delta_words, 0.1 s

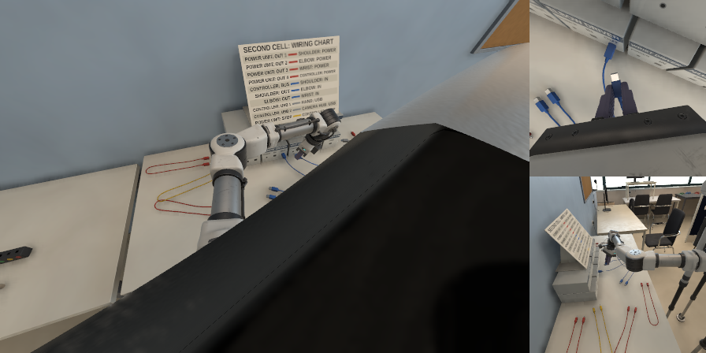R 154 558 572, -28 94 21, 60 0 80, 14. Base. Head -37 51. Camera 635, 0 78 63, 100 0 0

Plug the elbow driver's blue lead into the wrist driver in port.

R right 30 up 7 near 29 cw 19 close 14
